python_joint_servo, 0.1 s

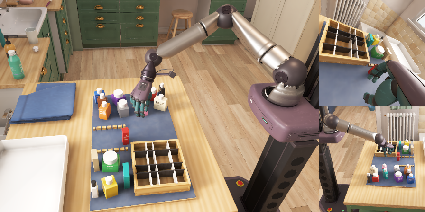R joints 62 73 59 81 -24 44 -72, 579 -141 119, -1 4 -100, 57 82 3, 32, tips 15 23 124, 24 70 125, 7 70 125, -10 41 66, -21 39 59. Torso joints 811. Base. Camera 707 745 872, -17 -76 -63, -98 17 6
arm.servo_j([1.085, 1.274, 1.026, 1.417, -0.411, 0.770, -1.262])
arm.gripper.move(0.032)
arm.move_thumb(0.015, 0.023, 0.124)
arm.move_index(0.024, 0.070, 0.125)
arm.move_middle(0.007, 0.070, 0.125)
arm.move_ring(-0.010, 0.041, 0.066)
arm.move_little(-0.021, 0.039, 0.059)
torso.move(0.811)
base.move(0.000, 0.000, 0.000)

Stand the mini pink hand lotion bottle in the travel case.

arm.servo_j([1.180, 1.229, 0.974, 1.437, -0.389, 0.676, -1.181])
arm.move_thumb(0.015, 0.024, 0.124)
